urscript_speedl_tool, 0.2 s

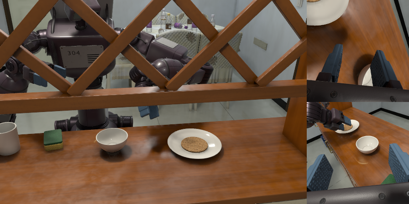R -367 394 1018, 91 16 -39, -39 -3 -92, 94. L -10 511 951, 22 67 -71, -57 -51 -65, 48. Camera 629, 0 44 90, 100 -1 0

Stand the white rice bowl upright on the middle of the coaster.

speedl(in_tool([0.000, 0.000, 0.000, 0.00, 0.00, 0.00]), a=5) # right
rq_move(0) # right
speedl(in_tool([-0.143, 0.115, -0.031, -0.03, -0.05, 1.13]), a=5) # left
rq_move(124) # left
